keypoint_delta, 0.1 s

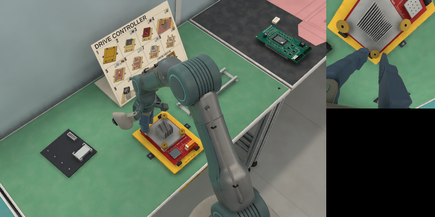R -64 1201 802, -4 100 -9, -31 -9 -95, 31. Base. Camera 1273, 0 80 60, 100 -1 0

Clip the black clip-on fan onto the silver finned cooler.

R502475516515503534482497470
